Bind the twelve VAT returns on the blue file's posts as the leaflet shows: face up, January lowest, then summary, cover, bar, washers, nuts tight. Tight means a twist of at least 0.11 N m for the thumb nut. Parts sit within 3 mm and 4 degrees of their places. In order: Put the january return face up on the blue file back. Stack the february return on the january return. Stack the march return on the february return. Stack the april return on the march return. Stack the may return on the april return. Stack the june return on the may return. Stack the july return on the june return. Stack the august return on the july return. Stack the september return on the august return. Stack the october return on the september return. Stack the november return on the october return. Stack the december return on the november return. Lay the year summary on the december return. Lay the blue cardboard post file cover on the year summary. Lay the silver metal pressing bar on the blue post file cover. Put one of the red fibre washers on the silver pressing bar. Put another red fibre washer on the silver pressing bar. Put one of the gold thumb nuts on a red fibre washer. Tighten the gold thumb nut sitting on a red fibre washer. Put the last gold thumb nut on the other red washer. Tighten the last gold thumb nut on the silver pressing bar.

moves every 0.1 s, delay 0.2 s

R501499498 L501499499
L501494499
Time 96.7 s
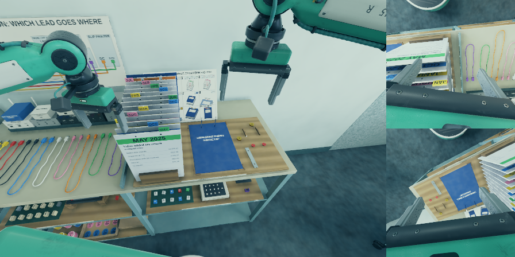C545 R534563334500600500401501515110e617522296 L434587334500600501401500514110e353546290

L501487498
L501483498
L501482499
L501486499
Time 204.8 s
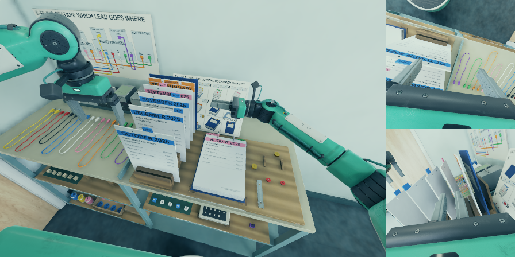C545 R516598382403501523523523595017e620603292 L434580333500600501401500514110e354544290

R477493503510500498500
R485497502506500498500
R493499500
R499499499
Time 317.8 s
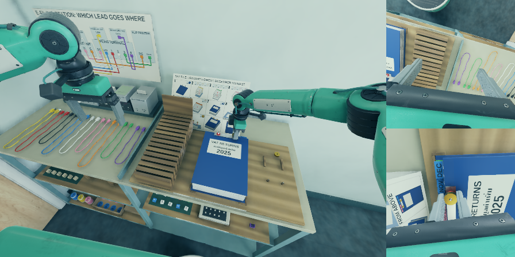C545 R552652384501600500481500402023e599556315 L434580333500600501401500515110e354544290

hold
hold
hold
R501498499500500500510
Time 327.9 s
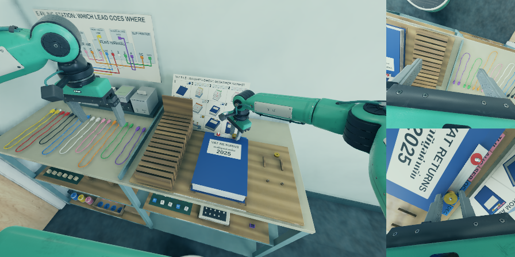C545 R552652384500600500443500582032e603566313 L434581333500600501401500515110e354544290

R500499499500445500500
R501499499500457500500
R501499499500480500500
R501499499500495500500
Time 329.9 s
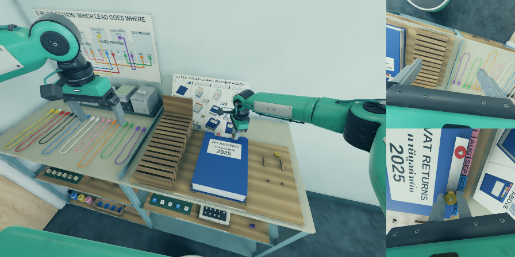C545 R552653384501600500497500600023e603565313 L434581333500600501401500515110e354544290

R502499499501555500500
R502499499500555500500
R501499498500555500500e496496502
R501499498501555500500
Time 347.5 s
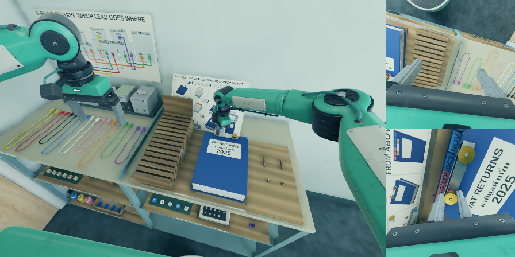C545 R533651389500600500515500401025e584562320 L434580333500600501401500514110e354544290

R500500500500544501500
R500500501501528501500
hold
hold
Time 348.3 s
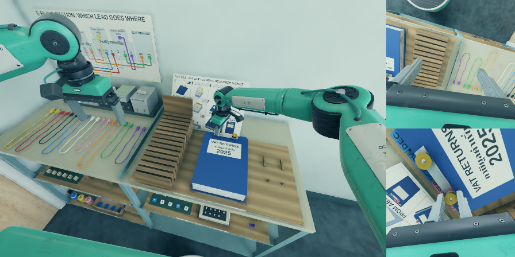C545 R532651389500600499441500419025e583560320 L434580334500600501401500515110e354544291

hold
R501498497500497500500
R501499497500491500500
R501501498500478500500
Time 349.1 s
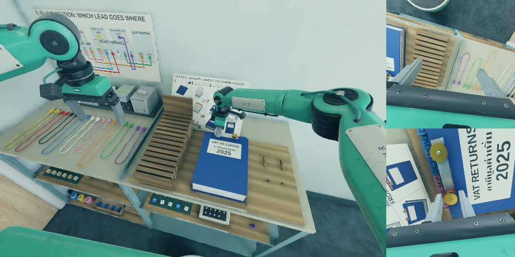C545 R532652389500600500482500402032e584562319 L434580333500600501401500515110e354544290

R501499498500446500500
R500499499500446500500
R500499499500446500500
R501499499501446499500
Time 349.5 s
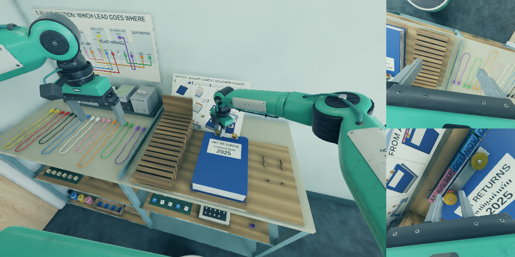C545 R532652389500600500559500419032e585564319 L434580333500600501401500515110e354544290

R501499498501446500500
R501500498500446500500
R501499499500446500500e496502501
R500499499501446500500
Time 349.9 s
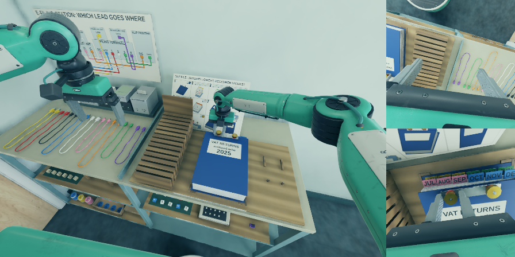C545 R532652389500600500599500488032e586566319 L434580333500600501401500514110e354544290

R501498499501446500500
R501499498500446499500
R501499499500446500500
R501499499500446500500
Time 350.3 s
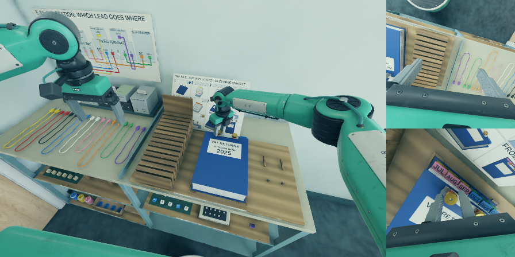C545 R532651389500600500576500565032e586566319 L434580333500600501401500514110e354544290

R501499499500446500500
R501499498500446500500
R501499498501447500500
R501499499501446500500
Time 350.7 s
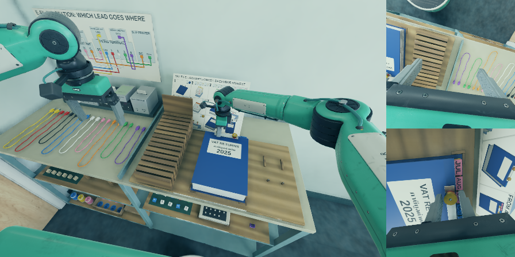C545 R532651389500600500505500600032e586568319 L434580333500600501401500515110e354544290

R501499499500446500500
R500500498500446500500
R500499499500446500500
R501499499500446499500e496501500
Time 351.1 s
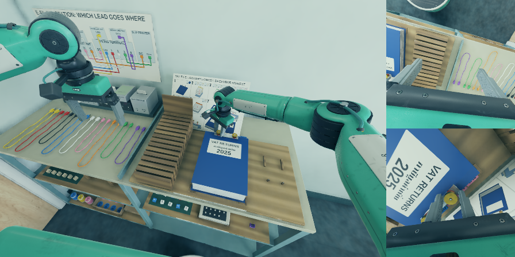C545 R532651389500600500430500572032e587569318 L434580333500600501401500515110e354544290

R501499499501446499500
R501498499501459500500
R501499498500480500500
hold
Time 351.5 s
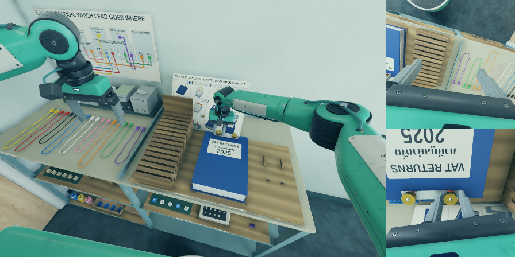C545 R532652389500600500400500500032e587569318 L434580333500600501401500514110e354544290

hold
R501498499500501500468
hold
R501499499
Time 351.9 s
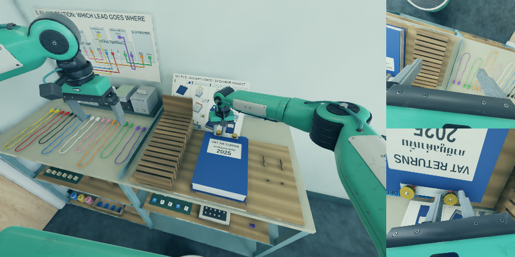C545 R532652389500600500400500490032e587570318 L434580333500600501401500515110e354544290

hold
R501499499500512500500
R501499499500534500500
R501499499500550500500
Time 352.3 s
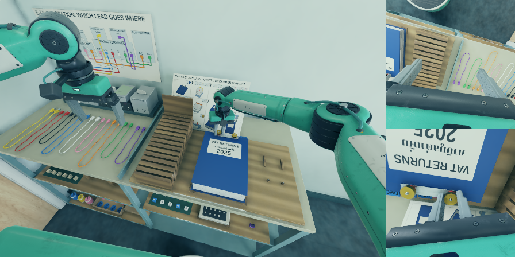C545 R532651389500600500400500493025e587570318 L434580333500600501401500514110e354544290

R501499499500555501500
R501499499500555501500e497498501
R501499499500555500500
R501499499500555500500
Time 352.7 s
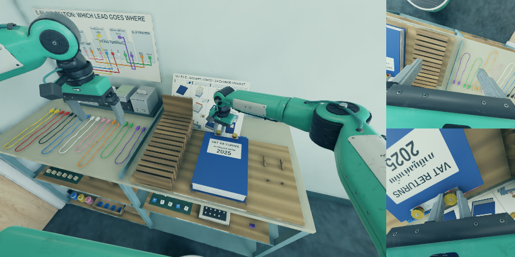C545 R532651389500600500421500562025e587570318 L434580333500600501401500515110e354544290

R501499499501555500500
R501499499500555500500
R501499499500555501500
R501499499501556501500
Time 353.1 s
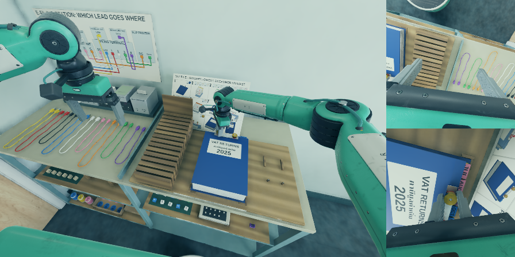C545 R532652389500600500493500600025e586568318 L434580333500600501401500515110e354544290

R501499498500556500500e496496501
R501499498500555500500
R501499498500555500500
R501499498500555500500
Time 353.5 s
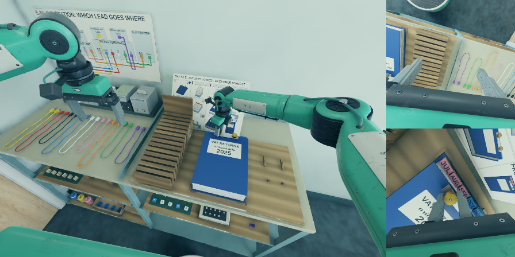C545 R532652389500600500570500572024e586567319 L434580333500600501401500514110e354544290

R501499499500555500500
R501499499500555501500
R501498499500555501500
R501498499500555500500
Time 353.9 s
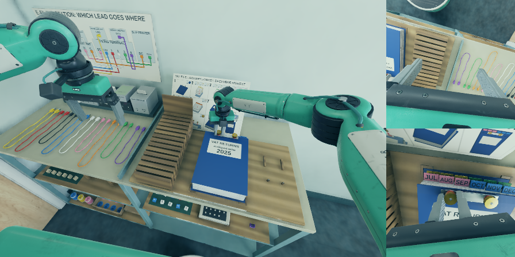C545 R532652389500600500600500497023e586566319 L434580333500600501401500514110e354544290

R501498499500555500500
R501498499500555501500e494495502
R501498499500555501500
R501498499500555500500
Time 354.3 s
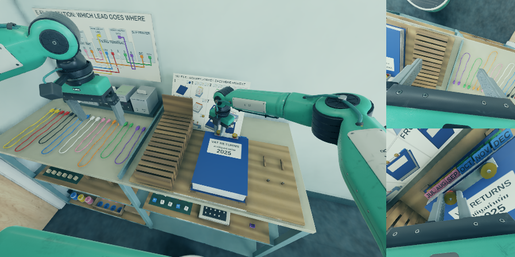C545 R532652389500600500565500424023e585565319 L434580333500600501401500515110e354544290

R501498499500555500500
R501498499500555501500
R501498499500556501500
R501498499500543500500
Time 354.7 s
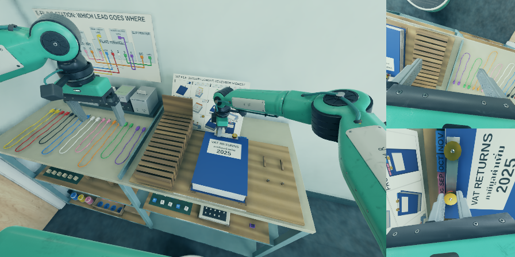C545 R532652389500600500487500401023e584562319 L434580333500600501401500515110e354544290

R501498499500520500500
hold
hold
R501498498500500500510
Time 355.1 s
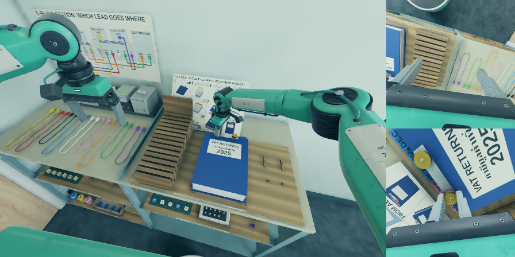C545 R532652389500600500441500419023e583561319 L434580333500600501401500515110e354544290

R501498498500500500509
R501499498500496500500
R500499499500477500500
R500499499500456500500
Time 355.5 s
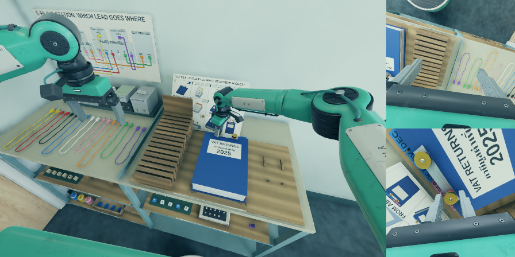C545 R532652389500600500442500419032e584561319 L434580333500600501401500515110e354544290

R501500499501447500500
R501500498501445500500
R501499498500445500500
R501499498500445500500
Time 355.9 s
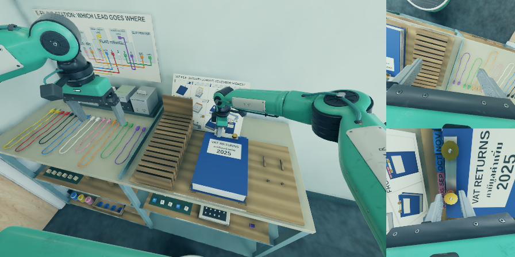C545 R532652389500600500503500400032e584563319 L434580333500600501401500514110e354544290

R501499499500445500500
R500499499501445499500
R500499499501445500500
R501499498500445500500
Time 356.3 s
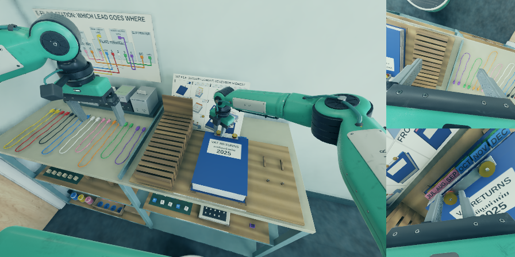C545 R532652389500600500576500435032e585565319 L434580333500600501401500515110e354544290

R502499498500445500500e497501501
R501499499501445500500
R500499499501445500500
R501499498500445499500
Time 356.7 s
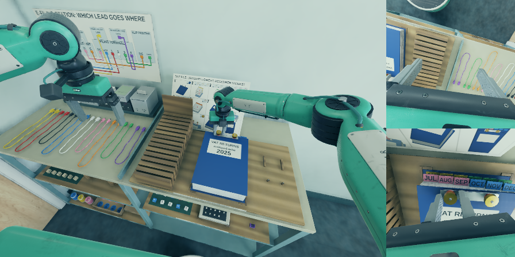C545 R532652389500600500599500513032e586565319 L434580333500600501401500515110e354544290

R501499499500445500500
R501499499500445500500
R501499499501445500500
R501499499501445500500
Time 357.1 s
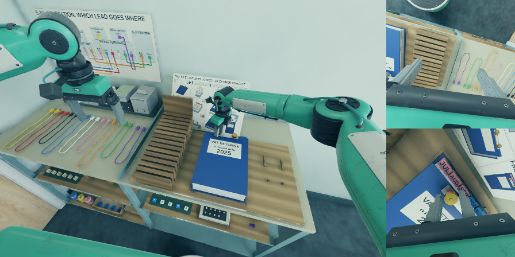C545 R532652389500600500557500582032e586567319 L434580333500600501401500514110e354544290

R501499498500445500500
R501499498500445499500
R501499499500445500500
R500499499500445500500
